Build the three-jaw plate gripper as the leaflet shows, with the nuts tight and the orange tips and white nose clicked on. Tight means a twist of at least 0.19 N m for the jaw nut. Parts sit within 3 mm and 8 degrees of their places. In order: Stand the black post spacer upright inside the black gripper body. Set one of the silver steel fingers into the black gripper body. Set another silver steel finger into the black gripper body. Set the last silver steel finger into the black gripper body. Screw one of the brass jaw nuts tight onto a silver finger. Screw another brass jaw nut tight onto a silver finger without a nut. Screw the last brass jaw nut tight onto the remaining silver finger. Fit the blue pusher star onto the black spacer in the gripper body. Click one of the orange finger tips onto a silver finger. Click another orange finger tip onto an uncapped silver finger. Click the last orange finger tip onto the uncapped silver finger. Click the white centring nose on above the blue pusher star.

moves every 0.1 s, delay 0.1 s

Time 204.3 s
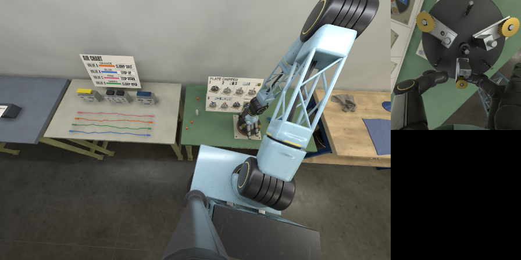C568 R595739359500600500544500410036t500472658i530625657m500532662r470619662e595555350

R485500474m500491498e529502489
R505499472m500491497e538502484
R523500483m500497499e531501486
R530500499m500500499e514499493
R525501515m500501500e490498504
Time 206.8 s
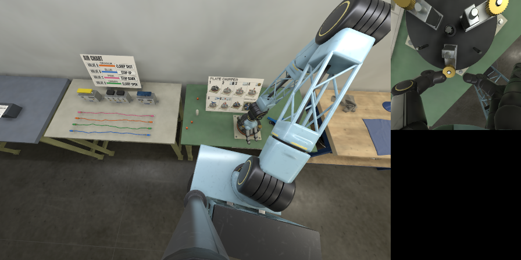C568 R593739350499600500545500411037t500465659i530625657m500525659r470619662e606555346

R516501522t500509497
R506500516t500508498
Rt500503500
R498500501
Rt500499500
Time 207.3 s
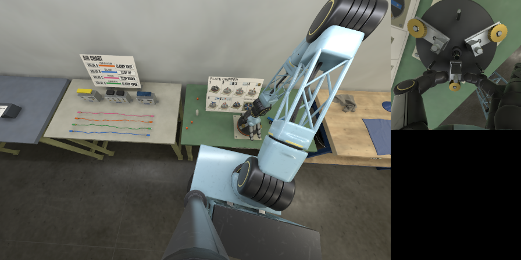C568 R599739356500600500544500410031t500472658i530625657m500526660r470619662e600555348

R498500501
R490500507
R480500511
R474500501
R474500486m500499499
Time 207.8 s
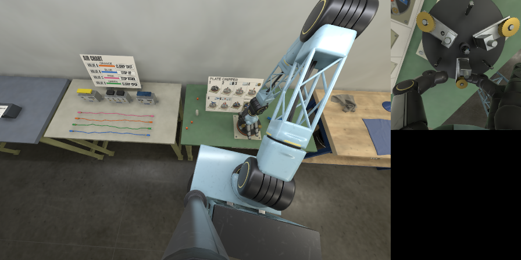C568 R595739359500600500544500410037t500471658i530625657m500531661r470619662e595555350

R484500474m500492497
R506500472m500490496e538502484
R524500483m500497499e531501486
R530500499e513499493
R525500515m500501501e490498504
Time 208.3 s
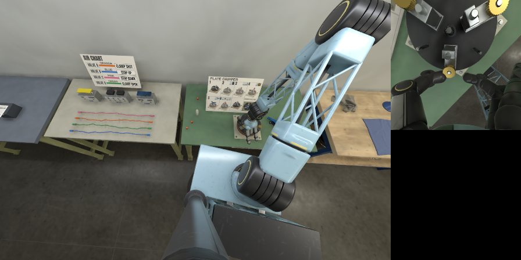C568 R593739350499600500545500411037t500465659i530625657m500525659r470619662e605555346

R513501522t500510498e476500511
R495500523t500509498e470500513
R480500518t500503499e470500512
R472500503e485500506
R474500486t500499500e504500499
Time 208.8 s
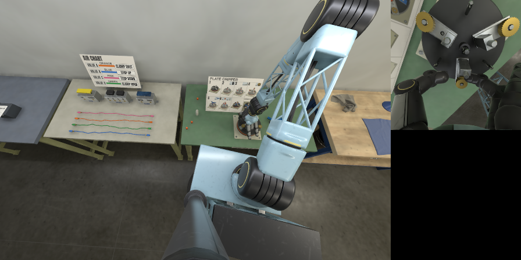C568 R595738359500600500544500410036t500473658i530625657m500531661r470619662e595554350

R485500474m500491498
R505500472m500491497
R523500484t500499500m500497499
R531500499m500501500
R526500516m500501500
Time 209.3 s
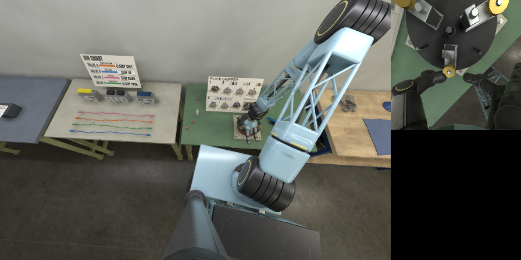C568 R593739350499600500545500411037t500465659i530625657m500525660r470619662e605555346

R513501522t500509497
R495500523t500509497
R480500518t500503499
R472500503
R475500486t500499501
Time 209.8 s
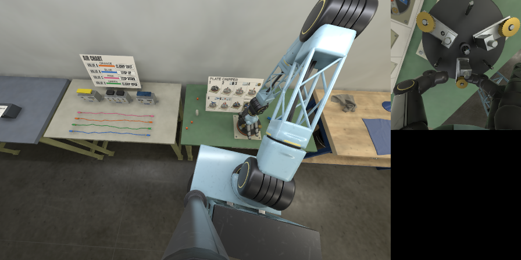C568 R595739359500600500544500410037t500472657i530625657m500532661r470619662e595555350

R485500473m500491498
R504499472m500490498
R522500484m500497499
R531500500m500499500
R526500515m500501500
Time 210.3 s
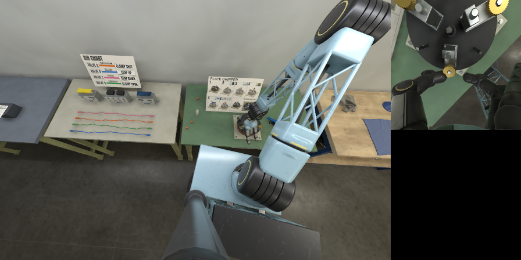C568 R593739350499600500545500411037t500466660i530625657m500525660r470619662e605555346

R514501522t500509497
R495500522t500508497
R480500518t500503499
R472500503
R474500486t500499500m500499500
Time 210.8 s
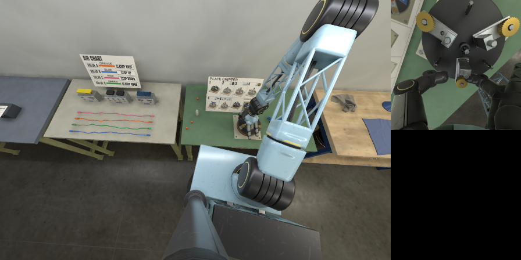C568 R595739359500600500544500410036t500472658i530625657m500531661r470619662e595555350

R485500474t500499500m500491498
R505500472m500491498
R523500483m500497499
R530500499
R526500516m500501500
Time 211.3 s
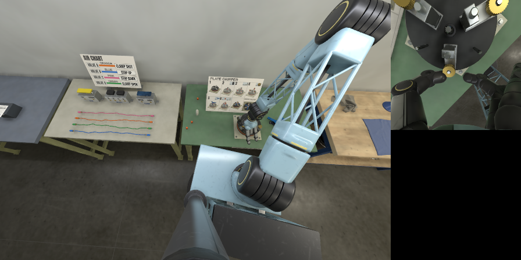C568 R593739349499600500545500411037t500465659i530625657m500525660r470619662e605555346

R517501525t500509497
R497500523t500509497
R480499518t500503499
R471499503
R474500486t500499501
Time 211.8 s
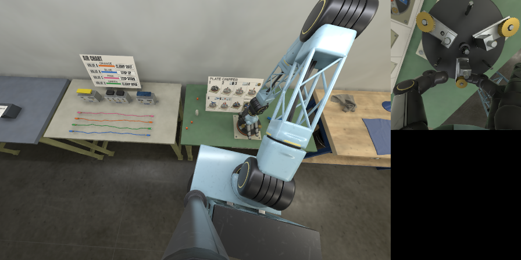C568 R595738359500600500544500410037t500472657i530625657m500532661r470619662e595555350

R486500474m500490498
R505500472m500490497
R522500483m500497499
R530500499
R526500516t500503499m500501501
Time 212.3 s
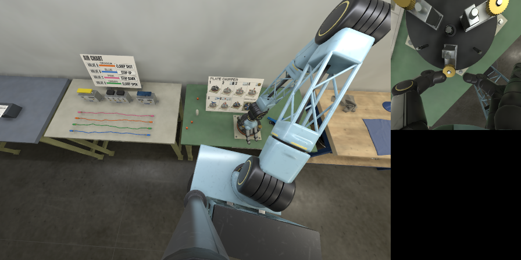C568 R593739350499600500545500411037t500465660i530625657m500525660r470619662e605555346

R515501524t500510497
R496500523t500509497
R480499517t500503499
R472499503
R474500486t500499500m500499499
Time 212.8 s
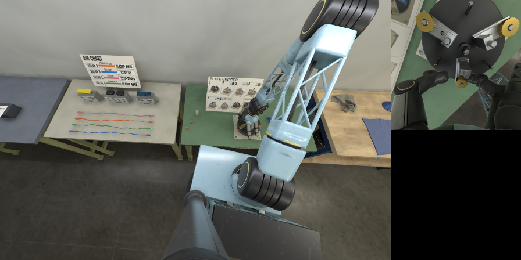C568 R595738359500600500544500410036t500472658i530625657m500532662r470619662e595555350

R485501474m500491497e528502490
R505500472m500490496e537502485
R523500483m500497499e530500486
R530500499e514499492
R525500516m500501501e492498503
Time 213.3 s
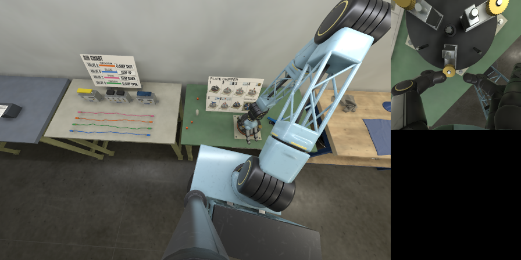C568 R593738349499600500545500411037t500465659i530625657m500525659r470619662e605555346

R516500522500500500500t500510498e480499509
R497500511500494500500t500509498
R484500498500488500500t500503499
R484500495500484500500
R494500497500484500500t500499500
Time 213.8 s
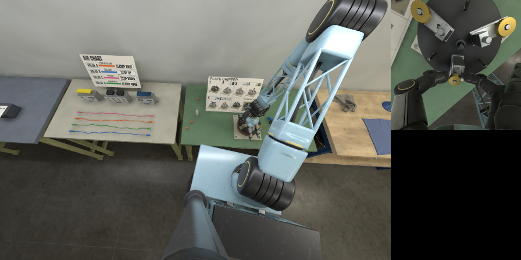C568 R595739354500600500554500416030t500473658i530625657m500526660r470619662e600554348

R500500500500489500500
hold
hold
Rt500502500m500498500
Rt500505500m500495500
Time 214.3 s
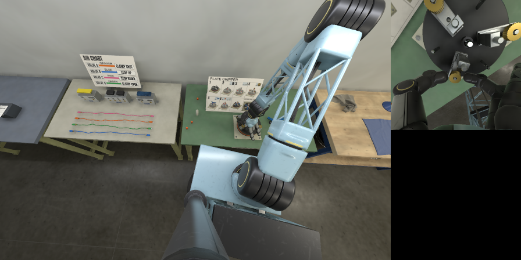C568 R594739354500600500565500424031t500472658i530625657m500526660r470619662e598554349

hold
Rt500504500m500495500
Rt500498500m500495500
Rt500501499i500499500m500496498
Rt500506496i500496503m500489494r500503498
Rt500513493i500493506m500482489r500499501
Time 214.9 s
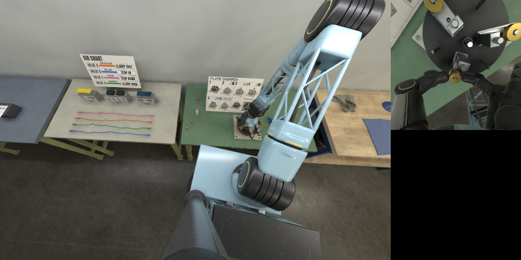C568 R594739354500600499565500424023t500474658i530624657m500520660r470619662e598554349

Rt500514493i500492506m500480488r500495504
Rt500514494i500492506m500479489r500491507
Ri500492506r500492506
Ri500492505r500494504
Ri500492505r500496503
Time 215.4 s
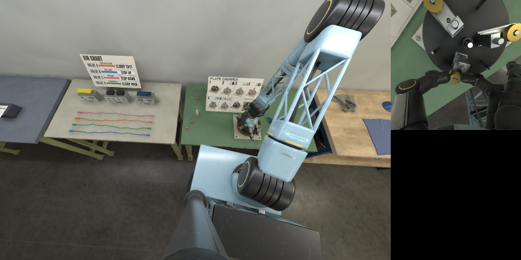C568 R594739354500600499565500424019t500477657i530614665m500519659r470613667e598555349

Ri500492505r500496502
Ri500492505r500496503
R499499499501501500500i500492505r500497501
R499499499501505500500t500513493i500492504r500497502
R499499499500508500500i500494503r500500499
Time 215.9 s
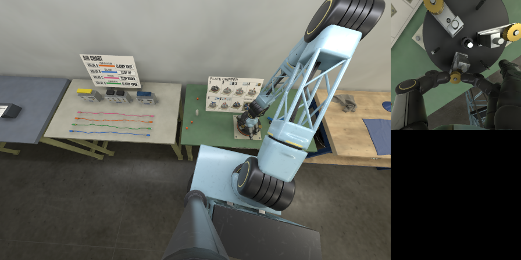C568 R594739354500600500564500423019t500477657i530601673m500519659r470608671e599555348

R499500499500510500500
R500500499500511500500
R500499499500512500500
R500499499500512500500
R500499499500511500500
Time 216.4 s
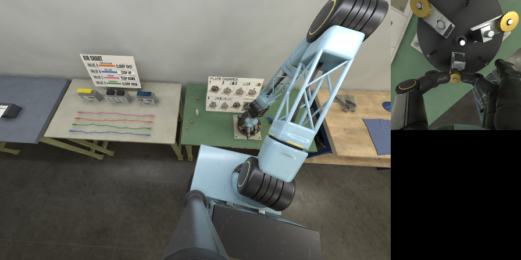C568 R594739354500600500550500414019t500477657i530596676m500519659r470602674e599555348

R500500499500511500500
R501500500500511500500
R501499499500511500500
R501499499501509500500
R501500499501506500500
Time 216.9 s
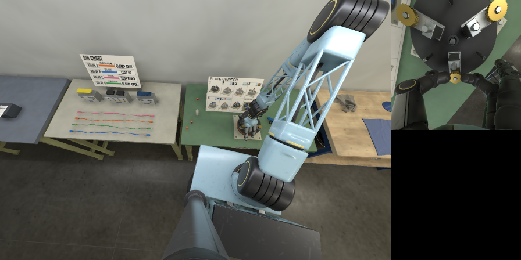C568 R594739353500600499533500406019t500477657i530596676m500519659r470602674e600555348

R501500499500505500500
R501499499500504500500
R500499500500504500500
R501500499500505500500
R501500499500505500500
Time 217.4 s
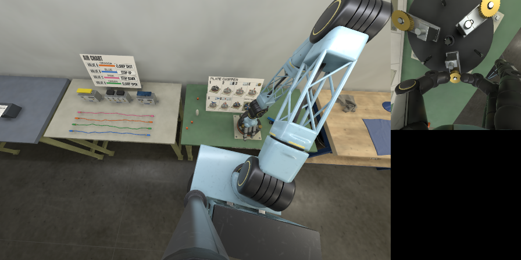C568 R594739353500600500526500403019t500476657i530596676m500518659r470602674e602555347

R501499499500505500500
R501499499500504501500
R501500499501504500500
R501500499501505500500
R500500500500499500500
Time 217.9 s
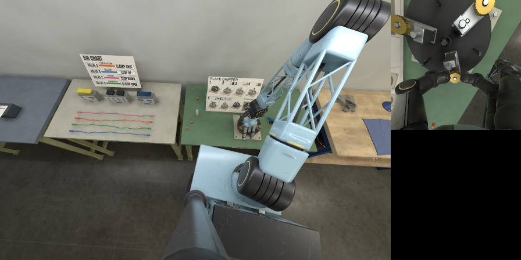C568 R594739353500600500519500402019t500476657i530596676m500518659r470602674e603555347

hold
hold
hold
hold
Rt500508497m500488495r500504498
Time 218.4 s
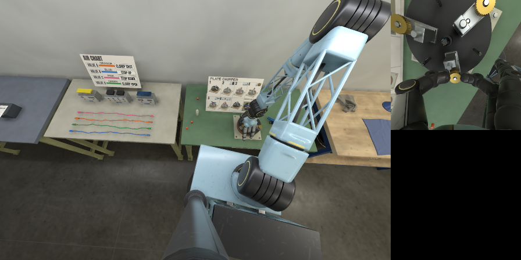C568 R594739353500600500521500402019t500476657i530596676m500518659r470602674e601555347

Rt500501500m500498500r500501500
Rt500499500m500499500
Rm500500499
R500500500t500499499m500500499
Rm500501499
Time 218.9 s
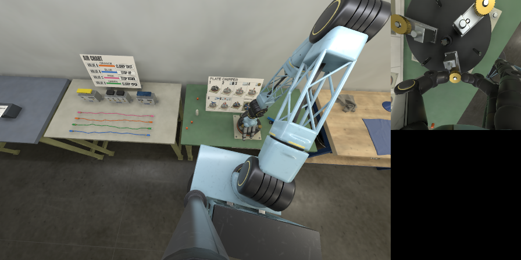C568 R594739353500600500520500402023t500474658i530596676m500520660r470601675e602555347

Rt500496500i500505497m500505500r500506497
Rt500494501i500516491m500508500r500508495
Rt500495500i500519489r500513492
Rt500498500i500519488m500503500r500516488
Rt500501500i500514490r500511492
